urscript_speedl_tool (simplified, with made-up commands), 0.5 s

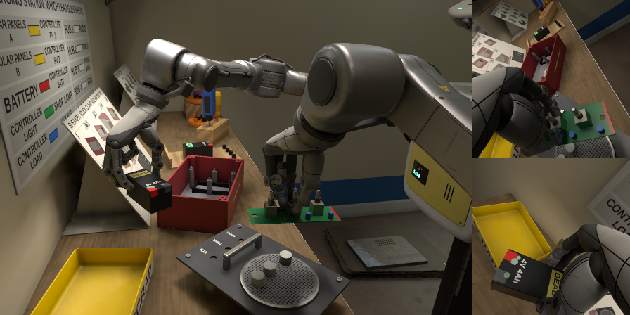R -182 283 606, 16 99 2, -83 15 -53, 42, tips 14 22 134, 26 78 136, 7 81 135, -11 47 60. L 94 257 468, 0 100 0, 40 0 -92, 8, tips 17 -38 133, 26 -65 135, 7 -60 133, -11 -46 60. Base. Camera 1271, 1 36 93, 100 -2 0

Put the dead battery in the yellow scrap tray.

right: speedl(in_tool([0.126, 0.164, 0.016, -0.04, 0.13, 0.48]), a=5)
right: rq_move(188)
right: set_thumb([0.000, 0.000, 0.000])
right: set_index([0.000, 0.000, 0.000])
right: set_middle([0.000, 0.000, 0.000])
right: set_ring([0.000, 0.000, 0.000])
left: speedl(in_tool([0.000, 0.000, 0.000, 0.00, 0.00, 0.00]), a=5)
left: rq_move(255)
left: set_thumb([-0.002, 0.000, 0.000])
left: set_index([0.000, 0.000, 0.000])
left: set_middle([0.000, 0.000, 0.000])
left: set_ring([0.000, 0.000, 0.000])
set_base([0.000, 0.000, 0.000])
